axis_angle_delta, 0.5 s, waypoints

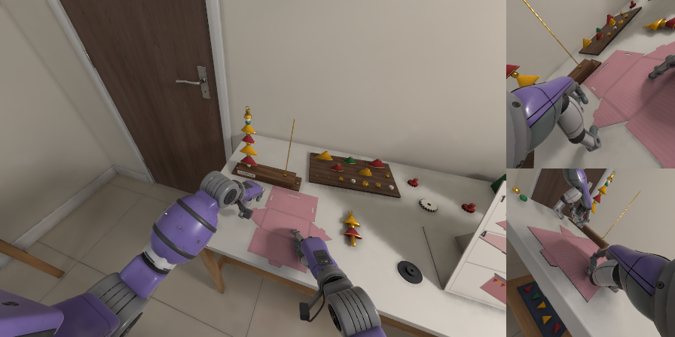R 417 -70 -16, 33 13 -93, 87 33 36, 0, tips 33 78 94, 29 113 120, 6 40 64, -10 37 59. L 514 107 27, 2 -1 -100, -92 38 -3, 31, tips 15 -14 110, 16 -78 109, 6 -43 74, -10 -40 66. Base. Camera 155 19 565, 70 17 -69, 23 -97 0

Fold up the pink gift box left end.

right position: 0.0 0.0 -0.4; rotation: -0.54 0.84 -0.01 1.0; thumb: 0.0 -0.1 0.1; index: 0.0 -0.6 0.3; middle: 0.0 0.0 0.0; ring: 0.0 0.0 0.0
left position: 0.2 0.1 -1.8; rotation: 0.07 0.19 -0.98 6.3; gripper: 3.2; thumb: 0.0 0.0 -0.2; index: 0.0 -0.1 -0.1; middle: 0.1 0.0 0.0; ring: -0.1 0.0 0.0
base: 0.0 0.0 0.0
